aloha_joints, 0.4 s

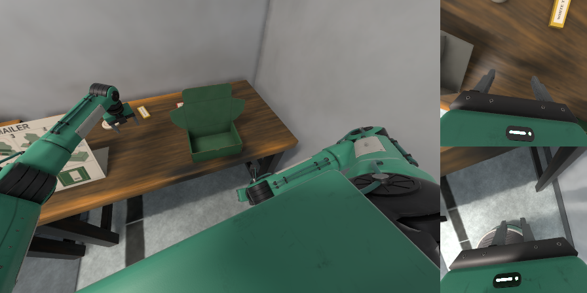R joints 42 60 -101 136 12 -79 103, 322 -250 751, 36 -8 -93, -21 -98 0, 31. L joints 70 15 -66 51 56 -83 44, 806 159 899, 20 3 -98, 20 -98 1, 81. Torso joints 661. Base. Head -24 52. Camera 118 -30 1446, 56 -25 -79, -41 -91 0
[1.230, 0.255, -1.151, 0.888, 0.982, -1.453, 0.760, 0.74, 0.731, 1.040, -1.754, 2.366, 0.208, -1.387, 1.804, 0.28, 0.661, 0.000, 0.000, 0.000, -0.417, 0.907]

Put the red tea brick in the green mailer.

[1.230, 0.256, -1.151, 0.895, 0.981, -1.456, 0.764, 0.74, 0.730, 1.042, -1.755, 2.368, 0.206, -1.387, 1.805, 0.28, 0.661, 0.083, -0.003, -0.165, -0.415, 0.906]
